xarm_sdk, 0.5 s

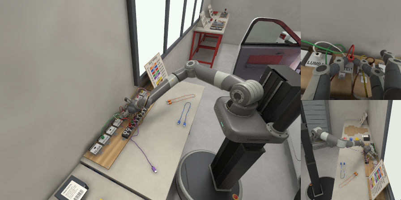R 783 -230 83, 69 -31 -65, -30 -95 13, 12, tips 0 -20 176, 30 95 177, 0 15 178, -30 95 176. Base. Camera 528 639 951, 4 -76 -65, -100 -4 -1
arm.set_servo_cartesian([783.4, -230.4, 83.0, 169.0, -48.2, -9.3])
arm.set_gripper_position(66)
arm.move_thumb(0.0, -19.9, 175.9)
arm.move_index(30.3, 94.6, 176.7)
arm.move_middle(0.0, 15.2, 177.9)
arm.move_ring(-30.3, 94.6, 176.5)
base.move(0.0, 0.0, 0.0)

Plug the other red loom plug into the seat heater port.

arm.set_servo_cartesian([784.8, -233.2, 101.9, 169.0, -48.2, -9.3])
arm.set_gripper_position(2)
arm.move_thumb(0.0, -12.9, 174.0)
arm.move_index(30.3, 94.4, 176.8)
arm.move_middle(0.0, 5.1, 174.8)
arm.move_ring(-30.3, 93.6, 176.5)
